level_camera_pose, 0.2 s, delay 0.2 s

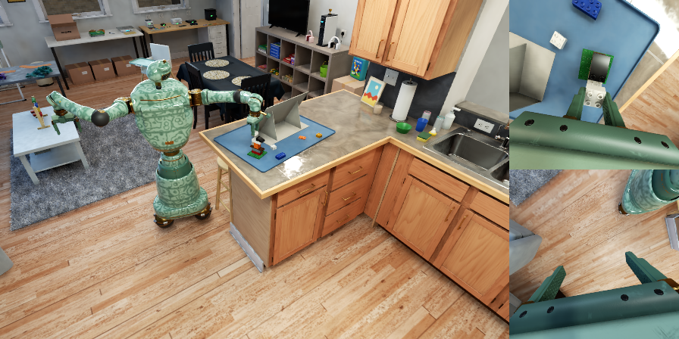R -1131 917 1600, 0 100 0, 95 0 30, 110. L 6 938 1632, -1 100 0, -58 -1 -82, 31. Base. Camera 1098, 0 60 80, 100 0 0
R217729650500600500595500530110 L502735658499600500442499418031 B500500500

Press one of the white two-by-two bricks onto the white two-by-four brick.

L502735658500600500442500418001
